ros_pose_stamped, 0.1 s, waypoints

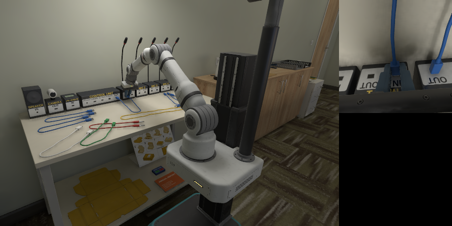R -7 -769 843, 0 -43 -90, 100 0 0, 15. Base. Camera 662 507 1301, -60 -70 -38, -77 63 3
pose: {position: {x: -0.0065, y: -0.7686, z: 0.8427}, orientation: {x: 0.691, y: 0.690, z: -0.154, w: 0.154}}
gripper: {position: 0.0148}
base: {forward: 0.0000, left: 0.0000, turn_left: 0.000}

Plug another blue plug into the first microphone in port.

pose: {position: {x: -0.0064, y: -0.7830, z: 0.8421}, orientation: {x: 0.687, y: 0.687, z: -0.168, w: 0.167}}
gripper: {position: 0.0000}
base: {forward: -0.0006, left: 0.0000, turn_left: 0.000}
